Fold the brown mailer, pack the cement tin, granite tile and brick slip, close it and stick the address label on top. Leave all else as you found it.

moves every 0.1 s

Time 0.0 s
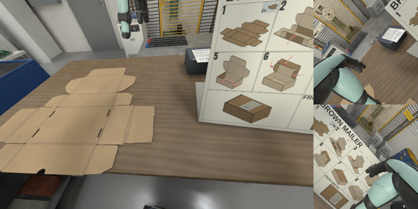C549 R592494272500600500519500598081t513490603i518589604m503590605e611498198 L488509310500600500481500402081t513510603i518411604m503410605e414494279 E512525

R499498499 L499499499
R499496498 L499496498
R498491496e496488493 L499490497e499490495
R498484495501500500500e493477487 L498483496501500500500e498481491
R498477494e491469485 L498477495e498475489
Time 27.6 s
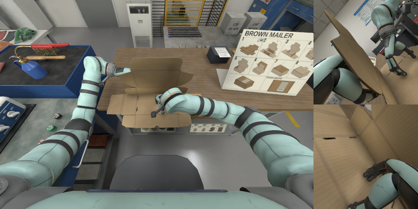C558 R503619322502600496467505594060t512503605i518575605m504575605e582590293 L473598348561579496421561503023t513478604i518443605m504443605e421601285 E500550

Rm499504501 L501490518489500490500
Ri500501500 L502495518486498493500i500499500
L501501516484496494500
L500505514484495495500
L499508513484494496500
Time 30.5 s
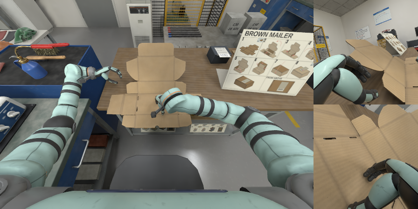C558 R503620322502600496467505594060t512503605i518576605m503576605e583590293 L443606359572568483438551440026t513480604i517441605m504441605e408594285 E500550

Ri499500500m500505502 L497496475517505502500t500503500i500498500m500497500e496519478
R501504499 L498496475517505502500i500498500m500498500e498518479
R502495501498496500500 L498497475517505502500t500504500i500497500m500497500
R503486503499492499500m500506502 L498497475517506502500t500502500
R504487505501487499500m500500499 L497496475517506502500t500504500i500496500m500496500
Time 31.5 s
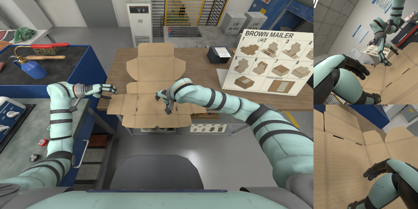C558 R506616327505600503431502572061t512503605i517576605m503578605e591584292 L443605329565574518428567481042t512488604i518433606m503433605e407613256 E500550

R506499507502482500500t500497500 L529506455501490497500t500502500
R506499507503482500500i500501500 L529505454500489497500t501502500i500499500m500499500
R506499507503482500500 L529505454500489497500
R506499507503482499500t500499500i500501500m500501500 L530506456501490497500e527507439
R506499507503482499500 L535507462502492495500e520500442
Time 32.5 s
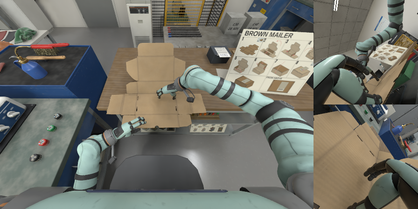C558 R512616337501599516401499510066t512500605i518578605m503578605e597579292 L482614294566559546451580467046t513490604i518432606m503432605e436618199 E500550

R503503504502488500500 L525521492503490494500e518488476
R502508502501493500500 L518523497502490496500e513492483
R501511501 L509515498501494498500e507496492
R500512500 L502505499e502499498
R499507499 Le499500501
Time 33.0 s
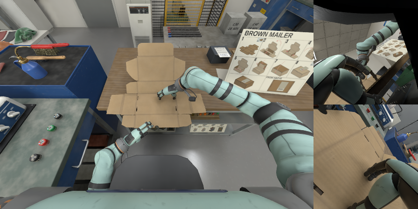C558 R512620338498598517400498501066t512500605i517579605m503578605e596581292 L488622293563555555459584464046t513490604i518432606m503432605e442614191 E500550

L499499500500500500500
R499506500500500498500t501501500
Ri502500500
Rt502501500
hold
Rt502502500
L498499501
Ri502501501
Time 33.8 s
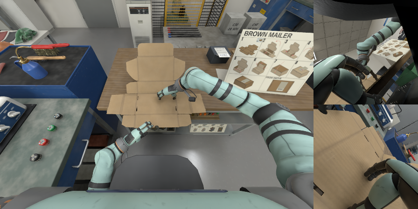C558 R512620338497598517400497501067t512499604i517578605m503578605e595581292 L488622294563555555459584464046t513490604i518432606m503432605e442614192 E500550

hold
Rt502503501
Ri503501500
L498498507e491505507
L497498520e477512522
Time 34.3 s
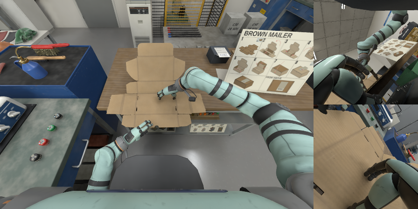C558 R512620339497598517400497501066t513500605i517579605m503578605e595581292 L487622296563555555459584464046t513490604i518432606m503432605e440615193 E500550

Rt502503500 L497490523499502502500t500502500i500498500m500498500e464513531
L499476515496504504500e457509532
L501468508495507506500i500498500e457506537
L502468509494511508500e465506547
L503473512493512511500t498497500e475505556
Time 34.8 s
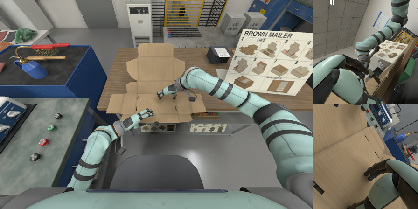C558 R512620339497598518400497501066t513500604i518579605m503578605e596581292 L488609303563566541445575464053t515495604i518430606m503430605e419621213 E500550

L503479515493511513500t497496500e480502562
Rt501504501 L502485517492509514500t498497500e483498564
L501488520492505515500t499487500i500507500m500504500e487493564
L500491522492502516500t500475497i500514498m500508499e490488562
Ri503499500 L500495524491501517500t501463491i499522495m500512497e493483560
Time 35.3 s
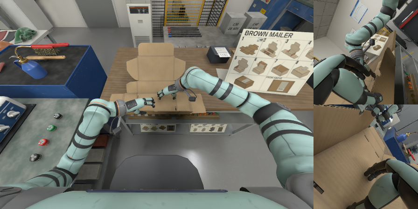C558 R512620338498598518400497501066t513500605i517579605m503578605e596581292 L489604313545586523423551461033t516483604i518440604m503435605e411618246 E500550

L500500525491500517500e496480556
Rt500504500 L499504525492500517500t501468485i500521492m500515496e497478551
Ri503499501 L498509524492501517500t500477488i500519493m500514497e500479543
L497514521493501516500i500521492m501512498
Ri503498501 L497515514495500512500t500490495m501507499
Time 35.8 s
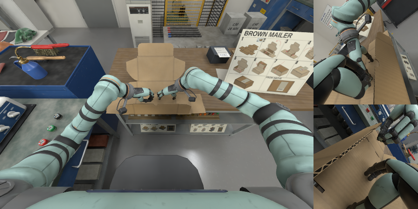C558 R512620338498598517400497501066t513501604i518580605m503578605e595581292 L487608325517598509413520456000t515455596i514451602m504455600e409607272 E500550

L497507505497500505500t497522509i501496503m500492505
Ri503497501
hold
Rt499503501 L500495494502500496500t499511502i502494501m500493501
L501489485506500489500t499507501i502494500m500494500
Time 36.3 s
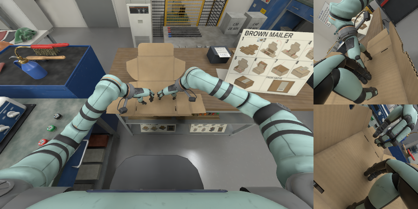C558 R512620338497598517400497501066t513500605i518579606m503578605e596581291 L487608324520598510413522456020t513477604i517444605m504444605e409606272 E500550

Rt499503500i503497500 L501487478508500485500i501496500m500496500
L500490475508500483500t500507500i501493500m500494500
Rt499504501i501498501m500499500 L500494475508500483500t500504500i500496500m500497500e505523450
Rt500509501i500495501m500497500 L501497475509500483500t500508500i500492500m500492500
L494499477509501483500t500503500i500498500m500497500
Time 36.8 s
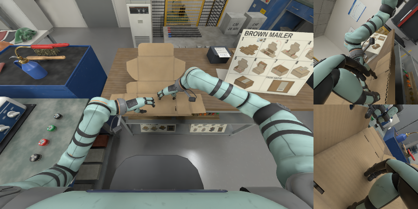C558 R512620338497598517400497501065t512500605i517579606m503576605e596581292 L488604311548584525425555462038t512485605i518435605m504435605e411618248 E500550

R500506499t500510501i500494501 L481498481508503483500t500507500i500494500m500493500
Rt501511501i501493501m500498500 L469496486507504483500t500503500i500497500m500497500e480495456
Rt501509501i501494501m500499500 L460494490507505484500t500509500i500492500m500493500e480491463
L454493497505502488500t501504500i500497500m500497500
Rt501508500 L450491507502496494500t501510500i500493500m500493500
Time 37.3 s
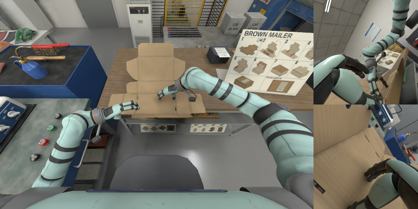C558 R512620338498598517400498501063t512501605i516580605m503574605e596581292 L469600306569565532441576473052t513493605i518428606m504429605e401615226 E500550

Rt501509500 L449490512501492498500t500504500i500497500m500497500
L449490513500491499500t500508500i500492500m500492500
Rt501508501 L459493513496492499500t500503500i500496500m500495500
Rt501505501i501496501m500501500 L478497513489493499500t500505500i500495500m500494500
Rt501504501i501497501m500502500 L492500513484493498500t500502500m500498500e486490511
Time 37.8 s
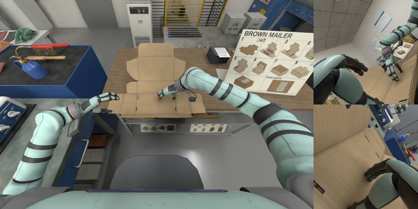C558 R512620338497598517400497501064t512500605i516579606m503575605e596581292 L450597314565568535447573457069t513502605i518420606m504420605e391608223 E500550

Rt501504500 L497501512483494498500e487490512
Rt501508500i501495500m500500499 L498501512483494498500t500497500i500501500m500501500
Rt501514500i501491500m500497499 L497501512483493498500t500489501i500507501m500504500
Rt501513501i501492501 L497501512483493498500t501500500i500499500m500501500
Rt501512501i501492501 L497501512482494498500t500492500i500505500m500504500
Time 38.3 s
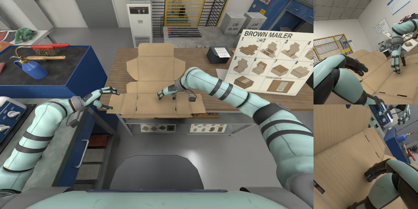C558 R512620338498598517400497501063t512501605i516579605m503573605e596581292 L448599320565573518457556429063t513497605i518421606m504422605e383601231 E500550

Rt501508501i501494501m500501501 L497501512482494498500t500503499i500498499m500501500
Rt501506501i501496501m500502501 L497501512483493498500t500498500i500500499m500502500
Rt501504500i501497500m500503500 L497501512483493498500t500504500i500499500m500499500
Rt501503500i501498500 L497502512483494497500t500502500i500501500e493489517
Rt501507501i501495501m501500500 L498502512483494497500t500500499m500501500e495489518
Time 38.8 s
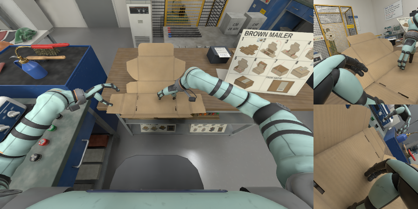C558 R512620338498598517400497501065t512500605i516579605m503576605e596581292 L447600326568573501469530410063t513498605i518423606m504423605e377592240 E500550

Rt501506500i501496501 L498502511483494498500t500492500i500505500m500503500e494487518
Rt501504500i501498500m500500501 L497501511483494498500t500501500i500499500m500501500e495486518
Rt500505500i501497500 L497502512482494498500t500502500i500501500e496487519
Rt501504501i501498501m500501500 L497502512482494498500t500502500m500501500
Rt501503501 L497502512483493498500m500501500
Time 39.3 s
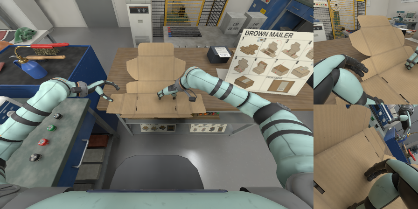C558 R512620338498598517400498501065t512500605i516579605m504576606e596581292 L446601332572567485481499402059t513497605i518425606m504425605e374585251 E500550

Rt501502501i501499501 L497502511483493498500t500501500i500499500
Rt500503500i501498500 L498502511483494498500t500493500i500505500m500503500
Rt501506500i501496500m500499499 L498502512483494498500t500499500i500501500m500502500
Rm500499500 L497502512483494498500t500494500i500504500m500503500
L497502511483494498500t501487499i500509500m500506499
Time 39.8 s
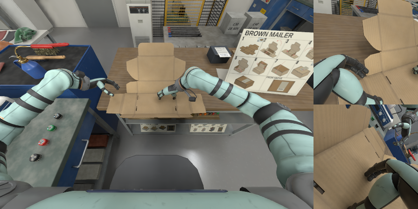C558 R512620338498598517400498501065t512500604i516579605m504576605e596581292 L444603338578556473491467406051t513492605i518428606m504428605e375578261 E500550

L498502511483494498500t500499500i500501500m500501500
L498502511483494498500t500504500
Rt501505501i501497501 L497502511483494498500
Rt501503501i501498501m500501500 L497502511483494498500t500502500i500499500m499500500
Rt500502501i501499501 L498502511483494498500m500501500
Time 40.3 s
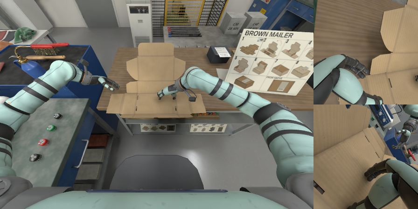C558 R512620338498598517400498501065t512500605i516579605m504576605e596581292 L443604344584542465499437422051t513492605i518429606m503429605e378574270 E500550

L501509517487495499500
Rt501504500i501498500 L508522526494497500500
Rt501506500i501497500m500499500 L510523524498499500500
L506512512
hold
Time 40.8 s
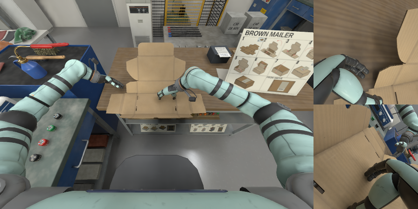C558 R512620338498598517400498501065t512500605i516579605m504576605e596581291 L446612353585537464500430429050t513492605i518429606m504429605e387578280 E500550

Ri501496501
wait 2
Rt501504501i501498501m500501500
Rt501503501
Rt501502500i501499500 L500500500
Rt501504500i501498500
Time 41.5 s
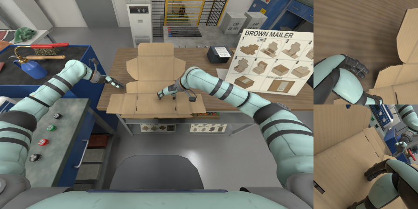C558 R512620338498598517400498501065t512500605i516579605m504576605e596581291 L446613353585538464501430428050t513492605i518429606m504429605e387578280 E500550

Rt501506501i501496501m500499500 L500499500
Rt501506501
L502499500
L511499502499500500500
L521499503498501500500
L526499502
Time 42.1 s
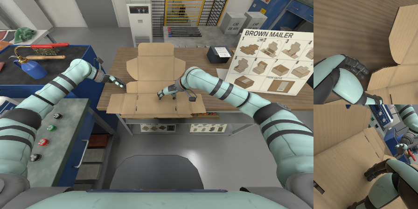C558 R512620338498598517400497501064t512500605i516579606m504576605e596581291 L452612354585537463500429430050t513492605i518429606m504430605e389578283 E500550

L526498499500500500500
L517493493503500500500
L505488487505500500500
L500486483505500500500
L501487481505500500500
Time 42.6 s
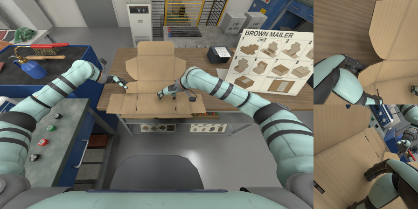C558 R512620338498598517400498501064t512500605i516579606m504575605e596581291 L458608348585540466501434425051t513492605i518428606m504429605e387578280 E500550

L506488479504500500500i500502500e490501486
L513488479e494501491
L520491487495500499500e503496506
L526494496488500499500i500504500e513496519
L530499502488501500500
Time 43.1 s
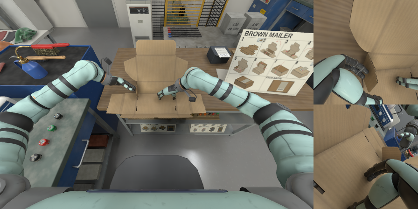C558 R512620338498598517400497501064t512500605i516579606m504575605e596581292 L468604342585537463501428430050t513492605i517429606m504429605e386576280 E500550

L531504505490501500500
L528509508492500500500
L523512510495500500500
L514507506497500500500i501499499
L505502502i500498500m500499500
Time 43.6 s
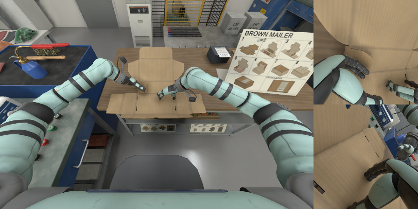C558 R512620338498598517400498501064t512500605i516579606m504575605e596581291 L480608345585532458500421439049t513492605i518431605m504430605e397578289 E500550

hold
L496498498501500500500m500498500
L481491492505500500500
L464484488509500500500
L453487491508500499500
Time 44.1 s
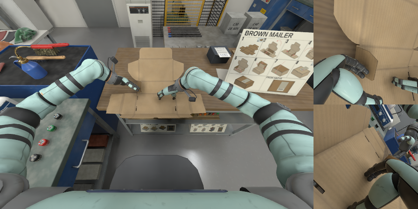C558 R512620338498598517400498501064t512501605i516579606m504575605e596581291 L469604342585536462501427432050t513492605i518429606m504429605e389576284 E500550

L452495496506500499500t500502500i500498500m500498500
L463501497509500500500
L476505494512500500500t500504500i500497500m500497500
L486507491515501500500t500504500i500497500
L491507490517501500500i500497500m500497500
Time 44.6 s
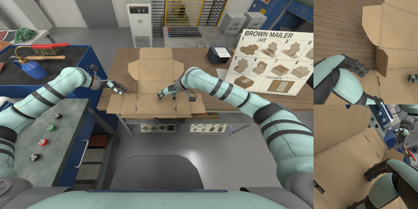C558 R512620338498598517400497501064t512501605i516579606m504575605e596581292 L454606339585544471500444417057t513496605i518426606m504426605e379577269 E500550

L492507489517500500500t500504500i500496500m500496500
L492507489517500500500t500504500i500496500e494516472
L492507489517500500500t500505500i500495500m500496500
L492508489517500499500m500496500
L492508489517500499500t500504500i500496500m500495500
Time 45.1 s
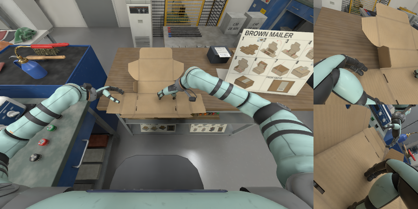C558 R512620338498598517400497501064t512501605i516579606m504575605e596581292 L449611333585551487501474403070t513502605i518420606m503420605e375584254 E500550

L493508489517500500500t500504500i500496500m500496500
L493507489517500500500t500505500i500496500m500496500
L493507490516500499500m500497500
L496505494510500499500
hold
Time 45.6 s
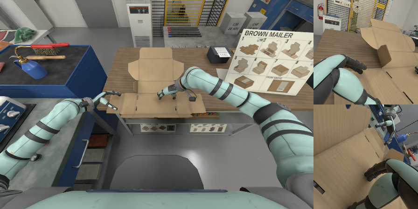C558 R512620338498598517400498501064t512501605i516579606m504575605e596581292 L446615329585553501501500400080t513507604i518415606m503415605e377592239 E500550

L500499500
L500499500500500500500
hold
L500500497t500503499i500497499m500497500
L500504485502497500500t500504499i500496499m500495500
L501509473505494500500t500502500i500498499m500498500
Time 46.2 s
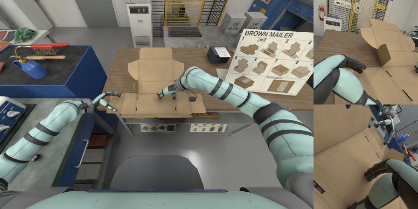C558 R512620338498598517400497501064t512500605i516579606m504575605e596581292 L446615326585553503503502400081t512509604i518413605m503412605e377593235 E500550

L508508474505493500500t500505498i500495498m500495498e512516465
L516505483503493500500t500503499i500496499m500497499e521523474
L522503494501493500500t500506497i500494497m500494497e530531485
L524501503500492500500i500496497e535533495
L515496510498494500500e523522507
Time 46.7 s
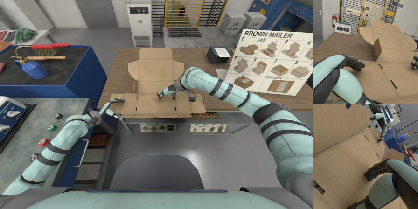C558 R512620338498598517400497501064t512501605i516579606m504575605e596581292 L454619320583552518517507402081t513515601i518408603m503406603e390607224 E500550

L504492515496498500500t503502499i500497498e508508518
L501491518495499500500t502501499i500497498e501501524
L504490518496500500500t503500500i500497498e500499526
L512488515498504500500t503500500i500497498e499498528
L520489512500508500500t501500500i500497498e499497530
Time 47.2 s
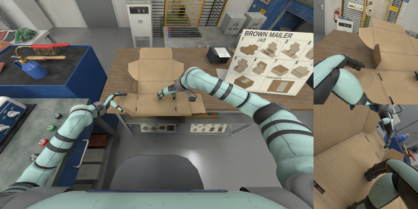C558 R512620338498598517400498501064t512501605i516579606m504575605e596581292 L458614329583553514517500401081t514517600i518408603m503404602e391608236 E500550

L524493507501512500500t500499500i500496498e500496528
L527497503501513500500e502496525
L529499501501508500500
L531500499
L532502496499500500500i501496497
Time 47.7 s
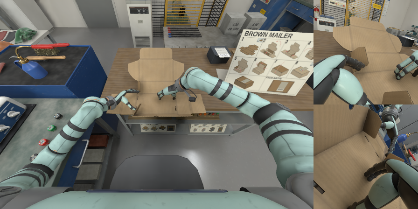C558 R512620338498598517400498501064t512500605i516579606m504575605e596581292 L473613330585553501500502400081t512517599i517407603m503404602e395609248 E500550

L529504494i501496497
L517504496i501497497
hold
Li500499499
L497498500
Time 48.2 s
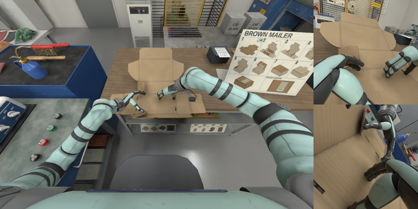C558 R512620338498598517400498501064t512501605i516579606m504575605e596581292 L481614329584553501500501400081t514516600i518405600m503405602e401613248 E500550

L484495503m500499500
L470493506501500499500t499501500
L462495506
L461498504500500500500e474482491
L461500504i500498499e477482491
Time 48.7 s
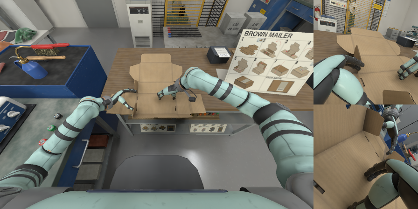C558 R512620338498598517400498501064t512501605i516579606m504575605e596581292 L466613331585553501500501400081t513517600i518406602m503404602e390605246 E500550

L464499505e480483493
L477499504i500497498e488489497
hold
Li500499500
Li500501501
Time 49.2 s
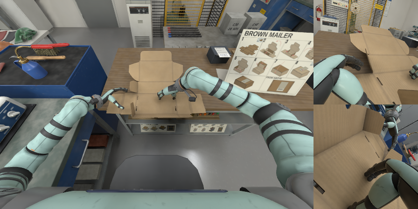C558 R512620338498598517400498501064t512501605i516579606m504575605e596581292 L456613332585553501500501400081t513517600i518403600m503404602e384600244 E500550

hold
L500499500i500501500
hold
hold
L501498505496500500500t500495503i500504503m500505503
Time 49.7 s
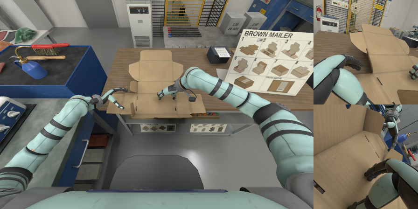C558 R512620338498598517400498501064t512501605i516579606m504575605e596581292 L456613332585553501500500400081t513517600i518405601m503404602e384600244 E500550

L502497511492500500500t500492503i500505502m500504501
L502496513490500500500t500497501i500503501m500503501
L502496513490500500500t500495502i500506502m500506501
L502496512490500500500t500495502i500506501m500510501
L502495512490500500500t500490502i500505501m500511501
